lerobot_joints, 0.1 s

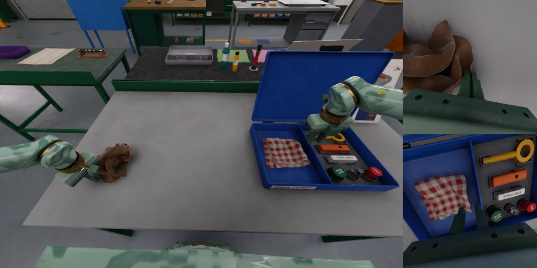R joints 100 61 -111 92 -124 92 4, 489 -419 125, 1 -15 -99, 2 -99 15, 23. L joints 88 80 -119 110 -123 62 -97, 353 428 13, 5 -2 -100, -90 44 -5, 3. Torso joints 354. Base. Head 2 50. Camera 136 2 565, 64 2 -77, 4 -100 0
{"right_j1.pos": 100.4, "right_j2.pos": 60.9, "right_j3.pos": -110.9, "right_j4.pos": 91.8, "right_j5.pos": -123.5, "right_j6.pos": 91.6, "right_j7.pos": 4.0, "right_grip.pos": 20, "left_j1.pos": 88.3, "left_j2.pos": 79.9, "left_j3.pos": -119.3, "left_j4.pos": 109.8, "left_j5.pos": -123.2, "left_j6.pos": 62.2, "left_j7.pos": -97.5, "left_grip.pos": 3, "t1.pos": 353.6, "forward.pos": 0.0, "left.pos": 0.0, "turn_left.pos": 0.0, "pan.pos": 2.1, "tilt.pos": 50.3}

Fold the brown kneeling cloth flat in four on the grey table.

{"right_j1.pos": 100.5, "right_j2.pos": 60.8, "right_j3.pos": -110.9, "right_j4.pos": 91.8, "right_j5.pos": -123.5, "right_j6.pos": 91.7, "right_j7.pos": 4.0, "right_grip.pos": 20, "left_j1.pos": 87.9, "left_j2.pos": 79.1, "left_j3.pos": -119.3, "left_j4.pos": 108.9, "left_j5.pos": -122.9, "left_j6.pos": 61.6, "left_j7.pos": -97.7, "left_grip.pos": 0, "t1.pos": 353.3, "forward.pos": 0.0, "left.pos": 0.0, "turn_left.pos": 0.0, "pan.pos": 2.1, "tilt.pos": 50.3}
